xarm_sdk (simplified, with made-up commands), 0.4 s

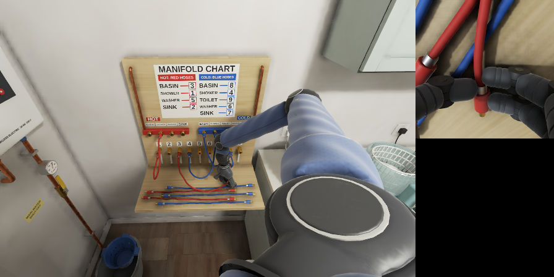R 560 -757 6, -4 -20 -98, 98 -18 0, 6, tips 0 -19 158, 15 6 159, -15 14 160. Base. Head -48 37. Camera 113 -75 967, 53 -59 -60, -74 -67 0
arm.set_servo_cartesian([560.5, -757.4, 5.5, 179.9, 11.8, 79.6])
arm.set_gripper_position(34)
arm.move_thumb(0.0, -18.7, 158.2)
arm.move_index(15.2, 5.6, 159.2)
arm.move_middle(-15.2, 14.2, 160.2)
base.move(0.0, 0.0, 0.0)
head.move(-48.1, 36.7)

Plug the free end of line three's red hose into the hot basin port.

arm.set_servo_cartesian([549.6, -746.4, 28.4, 179.7, 11.8, 79.5])
arm.set_gripper_position(0)
arm.move_thumb(0.0, -3.5, 150.3)
arm.move_index(15.2, -6.3, 153.4)
arm.move_middle(-15.2, 1.3, 153.3)
base.move(0.1, 0.0, 0.0)
